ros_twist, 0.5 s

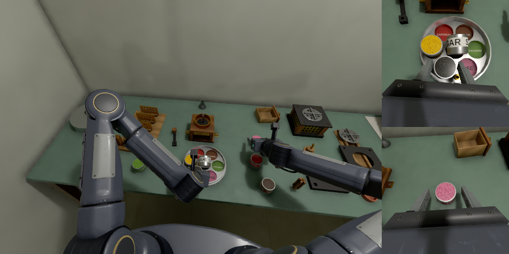R 575 -240 55, 76 6 -65, 9 -100 0, 72. L 385 28 48, 62 -5 -79, -9 -100 0, 57. Base. Head 7 49. Camera 50 9 720, 64 8 -76, 12 -99 0

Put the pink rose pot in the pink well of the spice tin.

right_twist: {linear: {x: 0.014, y: 0.001, z: -0.017}, angular: {x: 0.00, y: 0.00, z: 0.00}}
right_gripper: {position: 0.047}
left_twist: {linear: {x: 0.000, y: 0.000, z: 0.000}, angular: {x: 0.00, y: 0.00, z: 0.00}}
left_gripper: {position: 0.057}
cmd_vel: {linear: {x: 0.000, y: 0.000}, angular: {z: 0.000}}
head: {pan: 0.00, tilt: 0.00}
